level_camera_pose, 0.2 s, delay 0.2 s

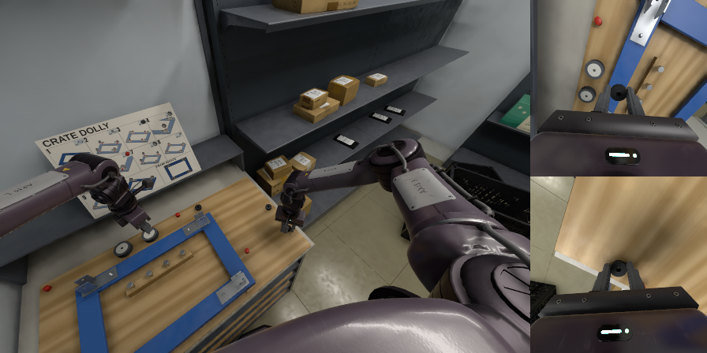R 99 765 403, -1 100 0, -96 -1 28, 29. L -414 618 329, 0 100 0, 81 0 -58, 28. Base. Camera 791, 0 74 67, 100 0 0
R525691351499600500404499528029 L397655332500600500581500442028 B500500500

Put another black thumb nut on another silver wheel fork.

R524679350499600500403499525000 L395655331500600500595500468000
